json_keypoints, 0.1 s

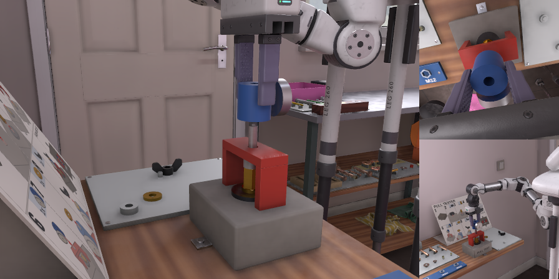R 656 221 193, -1 -1 -100, -6 -100 1, 43. Camera 934 616 256, -46 -85 -25, -88 47 0
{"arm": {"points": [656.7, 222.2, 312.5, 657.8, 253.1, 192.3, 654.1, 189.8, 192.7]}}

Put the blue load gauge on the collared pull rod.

{"arm": {"points": [656.9, 222.2, 289.0, 657.6, 248.6, 168.8, 654.5, 194.1, 169.2]}}
